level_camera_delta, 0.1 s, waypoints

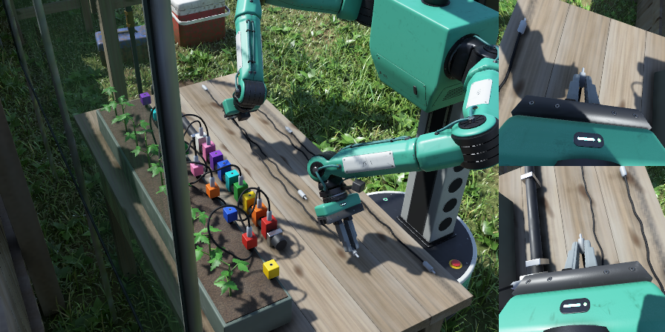R -70 1052 1622, -32 75 58, 90 5 42, 11. L 241 1063 1037, 30 75 -59, -86 -6 -51, 11. Base. Camera 1123, -1 61 79, 100 1 0

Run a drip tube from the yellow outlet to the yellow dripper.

R500474487492505501489 L497481493503494507489 B500499500
